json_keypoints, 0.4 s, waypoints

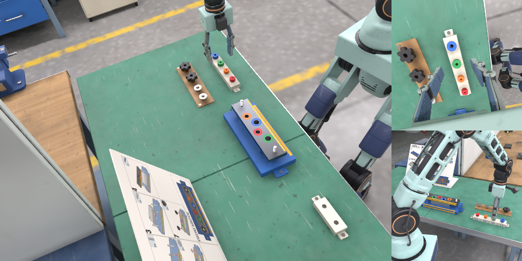R 376 -371 74, 0 0 -100, -97 24 0, 68. Camera 927 397 841, -28 -56 -78, -79 59 -13
{"arm": {"points": [375.8, -370.9, 194.4, 418.4, -381.5, 74.3, 332.9, -360.0, 74.5]}}

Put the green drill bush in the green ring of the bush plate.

{"arm": {"points": [375.5, -370.1, 167.1, 405.3, -377.5, 47.1, 345.4, -362.4, 47.2]}}
